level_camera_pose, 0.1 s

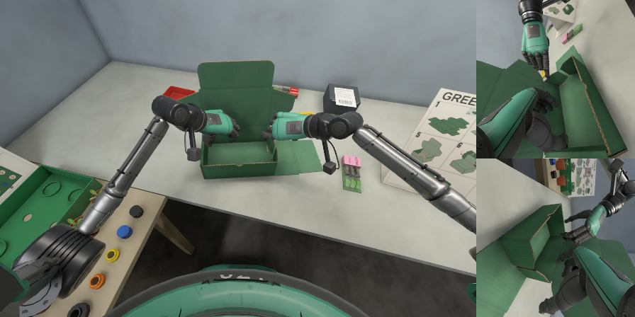R 125 455 425, -4 73 69, -100 -1 -5, 57, tips 15 -5 124, 15 92 125, 6 43 74, -10 40 66, -21 39 60. L -55 461 395, -8 96 28, -94 2 -35, 57, tips 15 -11 124, 21 -83 125, 4 -83 126, -12 -83 121, -28 -86 109. Base. Head 1 51. Camera 569, 0 81 58, 100 0 0
R531614356496573569400499495057t500500500i500500500m500500500r500500500l500500500 L486615349492596528406502465057t500500500i500500500m500500500r500500500l500500500 B500500500 E500500

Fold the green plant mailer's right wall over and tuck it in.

R538614356497580560400495503043t500510497i500488485 L488619348492597524407502463057
